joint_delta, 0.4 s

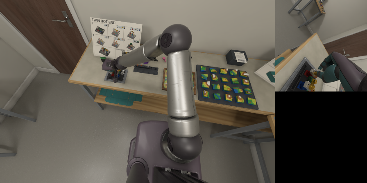R joints -17 55 32 91 7 -4 -77, 510 443 106, 42 7 -91, 1 100 8, 0, tips 15 38 124, 16 56 125, 6 45 63, -10 42 56, -22 42 51. Torso joints 774. Base. Camera 6 165 791, 46 6 -88, 14 -99 0

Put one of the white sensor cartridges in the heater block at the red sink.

R497510499498499487501500t502511496i502490496m500500500r499500501l501500500 B500500500
